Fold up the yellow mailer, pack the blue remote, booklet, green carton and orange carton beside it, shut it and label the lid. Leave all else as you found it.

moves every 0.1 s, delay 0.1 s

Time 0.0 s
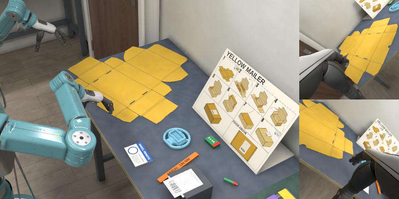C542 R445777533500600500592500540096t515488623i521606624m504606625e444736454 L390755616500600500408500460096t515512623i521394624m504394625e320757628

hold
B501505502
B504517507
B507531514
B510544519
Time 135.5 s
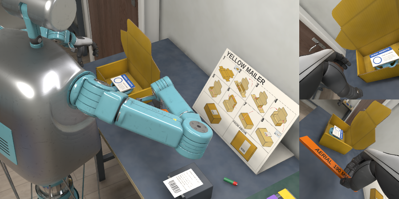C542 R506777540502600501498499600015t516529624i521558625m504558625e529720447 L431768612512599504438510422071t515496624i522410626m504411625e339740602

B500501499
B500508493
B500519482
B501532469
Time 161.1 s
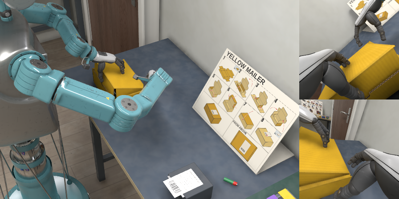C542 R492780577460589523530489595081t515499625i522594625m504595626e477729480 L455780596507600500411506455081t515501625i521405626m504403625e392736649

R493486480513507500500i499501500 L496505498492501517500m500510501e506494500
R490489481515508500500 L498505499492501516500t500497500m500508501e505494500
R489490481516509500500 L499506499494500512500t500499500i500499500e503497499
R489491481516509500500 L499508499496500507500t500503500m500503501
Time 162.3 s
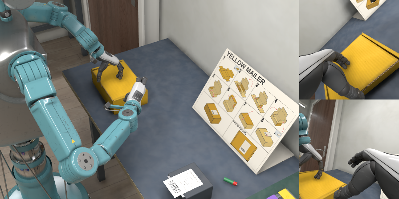C542 R479766556482553583558437552082t515499625i521595625m504595626e438749443 L454782596487599490412484456080t515502625i521404625m504409625e394734649

R490493482516509500500 Lm500489501
R490494483515509500500
R494497489509506500500 Lm501488501
Li500501500m501487500
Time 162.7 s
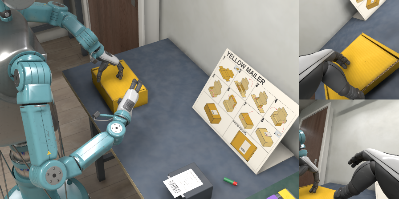C542 R476762549493536593563429532082t515499625i521595625m504595626e416759447 L453782595487599490412484456081t515502625i522404625m504408625e394734649

Lm501487500
Lm501486500
hold
Lm501485500
hold
R502501501 Lm501485500
Lm501484499
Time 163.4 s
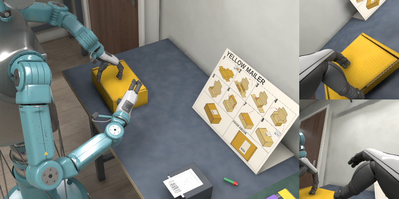C542 R476762549493535593563429532082t515499625i521595625m504595626e416760447 L453782595487599490412484456081t515502625i521405625m504407625e394734649

hold
hold
R513500486495500498500t500504500i500494500m500495500 L503492502m500486500
R526499472491500496500t500509500i500488500m500489500e514484482 L505481503499501502500
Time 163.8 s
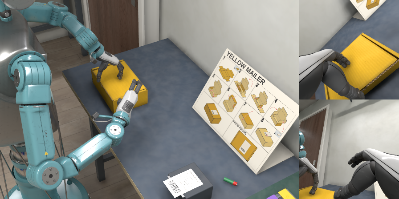C542 R476762549493536593563429532081t515499625i521595625m504595626e417758445 L453781595487599490412484456084t515502625i521405625m505401625e394733649

R531498465489500495500t500510500i500488500m500489500e518479480 L507480504499508501500m500502500
R529498465488499495500t500510500i500495500m500495500 L507486505500516500500m500511501
R529498466488499495500t500502500i500497500m500495500 L508491507501519499500m500512501
R530499467489500495500t499502500 L509492507501519499500
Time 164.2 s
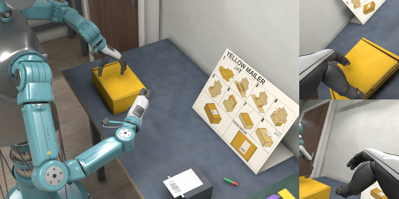C542 R491762532496554584556432546059t516510625i521583625m504584626e425749437 L457774598485599493405484473084t515502625i521405625m505401626e394728652

R530499466489500495500t499502500 L508492507501519499500
R529498466489499495500t500504499i500497500m500499499e518476488 L507492507501519499500
R529498467488499495500t500500499i500499500 L508493507501519499500
R528499469489500495500t500502500i500498500m500499500 L508492507501519499500
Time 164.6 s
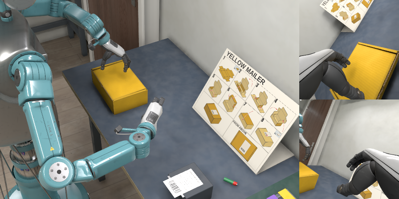C542 R502762519499565576552435556053t515513624i521581625m504581625e433739432 L460771601485599499401485498082t515502625i521405625m505404626e393724655

R517499480493500497500t500499500i500501500m500501500 L508492507501519500500
R506500493 L507492506501519499500e499488505
Rm500501500 L507493507501519499500
L507493507501519499500
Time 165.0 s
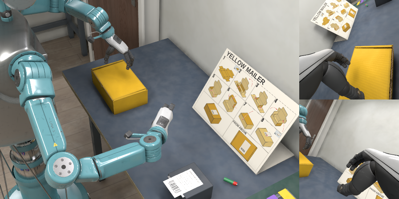C542 R509762512502571570549438562055t515512624i521581625m504582625e435736432 L463768604487599504404486526082t515502625i521405625m505404626e392720657

L508493507501519499500
Rt500501500 L508492507501520499500
L507492507501520500500
L507492506501519500500
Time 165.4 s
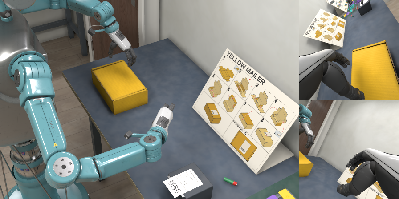C542 R509762512502571570549438562055t515512624i521581625m504582625e435736432 L467764608490599510418486555082t515502625i521405625m505404626e393717657

L508492506501519499500
L507493506501518499500
L504496504501511499500
hold
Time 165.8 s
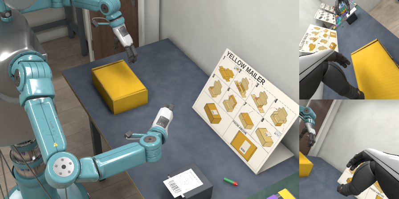C542 R509762512502571570549438562054t515512624i521581625m504582625e435736432 L470761610494599513432486572082t515502625i521405625m505404626e395716656

L500500500500501500500
hold
hold
hold
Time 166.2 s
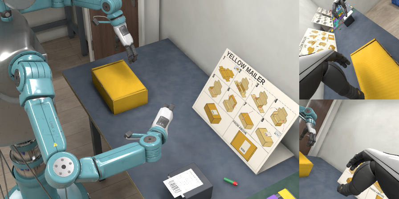C542 R509762512502571570549438562054t515512624i521581625m504582625e435736432 L470761610494599513433486573082t515502625i521405625m505404626e396716656

hold
R499500500
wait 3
B501498496
B504495484
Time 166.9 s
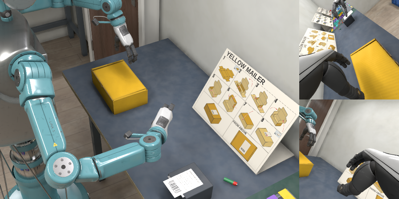C542 R508762512502571570549438561054t515512624i521581625m504582625e434736431 L470761610494599513434486573082t515502625i521405625m505404626e396716655

B508490468
B512485454
B515482443
B516480437
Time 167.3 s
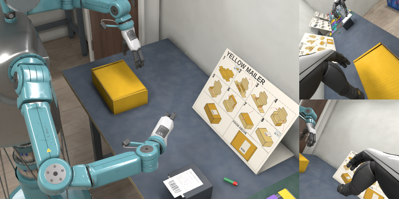C542 R511762493510571569556438556054t515512624i521581625m504582625e427736420 L483761595496599514442486580082t515502625i521405625m505404626e419716647

B516479435
L500500500 B516480438
B514483446
B510488459
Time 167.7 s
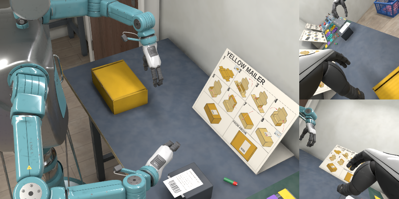C542 R510762461523571566566438543054t515512624i521581625m504582625e414736406 L503761566498599515459486590082t515502625i521405625m505404626e449716630

R499499501 B506492474
B503497489
hold
hold
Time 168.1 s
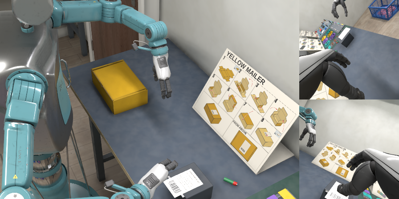C542 R508762450528571564568438539054t515512624i521581625m504582625e410737403 L508761555499599515465486593082t515502625i521405625m505404626e456716625

hold
hold
hold
hold
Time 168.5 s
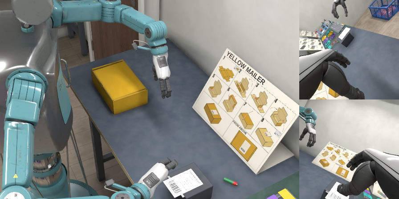C542 R508762450527571564568438539054t515512624i521581625m504582625e410736403 L508761556499599515465486593082t515502625i521405625m505404626e456716626

hold
R499516498504500493500t500505500i500495500m500495500
R498533496508500487500
R497540497509500484500t500505500i500495500m500495500
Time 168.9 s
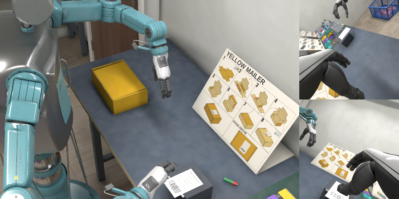C542 R508769449534565568562430535048t515516624i521578625m505578625e408747410 L508761556499599515465486593082t515502625i521405625m505404626e456716626

R498539498509500484500t500504500i500495500m500495500
R498539498509500484500t500504500i500495500m500495500e516531535
R500537498508500485500t500504500i500495500m500495500e524524533
R506526503505500491500t500504500i500495500m500495500e525516527
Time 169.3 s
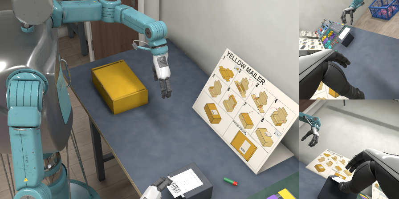C542 R508786449548543576542412523036t515521624i521571625m505572625e415761426 L508761556499599515465486593082t515502625i521405625m505404626e456716626

R513513508t500504500i500495500m500495500
R517504510499500500500t500504500i500495500m500495500
R517501509t500504500i500495500m500495500
R511500505t500504500i500495500m500495500
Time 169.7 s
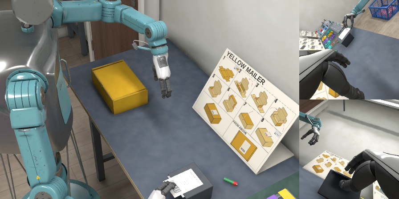C542 R514787453549542576540412523025t515525624i521565625m505565625e423763431 L508761556499599515465486593082t515502625i521405625m505404626e456716626

Rt500504500i500495500m500495500
R500500500t500505500i500495500m500495500
Rt500505500i500495500m500495500
Rt500505500i500495500m500495500
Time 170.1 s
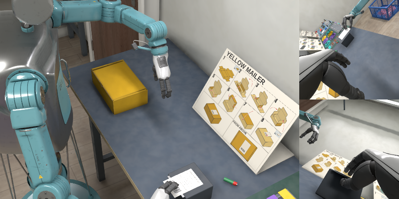C542 R515787453548543576541412524015t516530624i521560626m505560625e424763431 L508761556499599515465486593082t515502625i521405625m505404626e456716626

Rt499505500i500494500m500495500
Rt499505500i500494500m499495500
Rt500505500i500494500m499500500
Rt500505500
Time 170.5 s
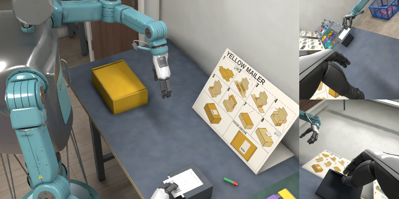C542 R515787453549543576541412524004t515536625i521553626m504557626e423763431 L508761556499599514465486593082t515502625i521405625m505404626e456716626

Rt500505500
Rt500505500
Rt500503499i500495498m501498499
R500497501t500506498i500492498m501497499 L501500506500499500500
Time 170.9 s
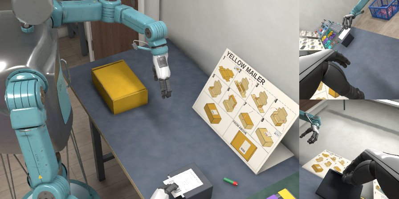C542 R515787453549543576541412524002t515538625i521553626m504558626e423763431 L508761556499599515465486593082t515502625i521405625m505404626e456716626

R499490500t501510496i499490496m500496498 L503500516500497500500
R497479499t501511496i499490497m500496499 L502500517500497500500
R495467497t502511496 L501500509
R494459495t502508497i499493497 L500500502
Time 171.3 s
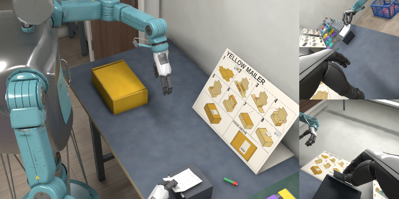C542 R514779452548543576541412524000t515540624i521550625m504555625e418763429 L509761561499599514462486592082t515502625i521405625m505404626e454716629

R494457496t502506498i499494498m500498499e483491484
R493466509501501500500e481495490
R492483531501504500500t502507498e477505504
R490495546500506500500t502508497i500493497
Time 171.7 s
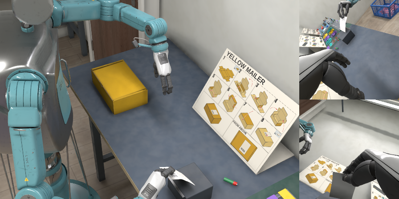C542 R510765460551543574543412522000t515539624i521549625m504554625e410761425 L509761561499599515462486592082t515502625i521405625m505404626e454716629

R490498550500506500500t502508498i500495498
R490499550500506501500t502509497i499494498
R490499550500506501500t502510497i499493498m500498499e481508517
R489498550500506500500i499492497e484506515
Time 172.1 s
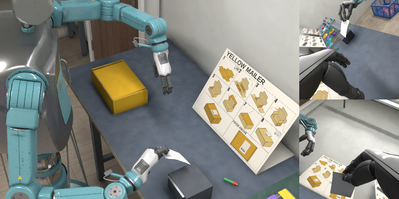C542 R507765479556545570545413519000t515540624i521550625m504554625e400766433 L509761561499599515462486592082t515502625i521405625m505404626e454716629

R489498550500506500500
R490499550500506501500t502509497i499494498
R490499550500506501500t502511497
R490499550500506501500
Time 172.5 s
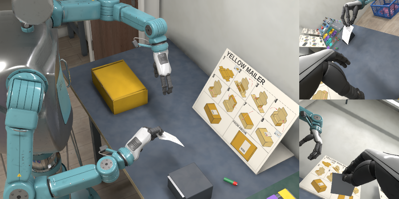C542 R502764500562545564548413515000t515540624i522549625m504554625e396768439 L509761561499599515462486592082t515502625i521405625m505404626e454716629

R490498550500506501500
R490497550500506501500t502510496m500497498e523501494
R490498549499506501500e525504505
R490500550499506501500e517509523
